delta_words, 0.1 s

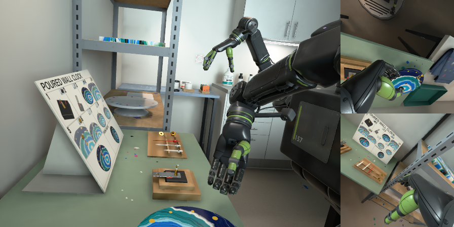R 222 30 1039, 0 100 0, -100 0 -9, 96, tips 15 -12 123, 21 106 124, 4 106 125, -13 107 122, -28 104 102. L 142 224 414, -41 22 -89, -10 -98 -19, 30, tips 15 -26 124, 21 -71 125, 4 -73 125, -12 -73 122, -27 -78 110. Base. Camera 1181, 2 24 97, 100 -9 0

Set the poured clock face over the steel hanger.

R right 0 L left 1 down 34 near 1 tipaway 0 close 1t500499500i500501500m500500500r500500500l500500500 B500500500
